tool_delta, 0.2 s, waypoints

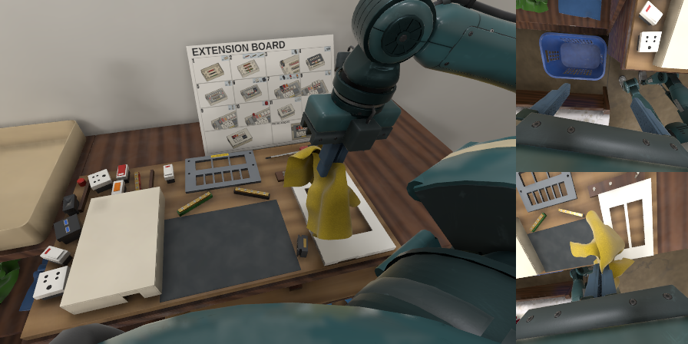R 110 283 286, -9 99 4, 97 8 22, 3. L -463 346 54, 1 100 0, 100 -1 6, 110. Base. Head -34 46. Camera 510, 0 72 70, 100 0 0

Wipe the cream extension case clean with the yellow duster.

R507558496497499500497 L500500500500500500500 B500500500
